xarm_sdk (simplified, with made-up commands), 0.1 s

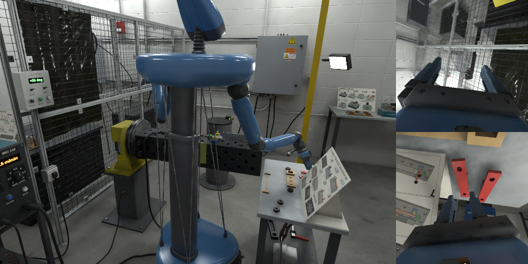R 478 -585 82, 1 -49 -87, 88 42 -22, 35. L 346 676 551, 46 78 -42, -86 50 0, 94. Base. Camera -1107 -709 791, 81 50 -31, 53 -85 1
right.set_servo_cartesian([478.5, -584.5, 82.5, -165.6, 25.7, 122.0])
right.set_gripper_position(321)
left.set_servo_cartesian([345.8, 676.1, 550.9, -179.6, 65.0, -120.0])
left.set_gripper_position(850)
base.move(0.0, 0.0, 0.0)

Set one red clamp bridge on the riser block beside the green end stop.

right.set_servo_cartesian([473.1, -591.0, 77.8, -165.5, 26.1, 121.6])
left.set_servo_cartesian([346.0, 676.6, 550.4, -179.6, 65.0, -120.0])
base.move(0.0, 0.1, 0.0)
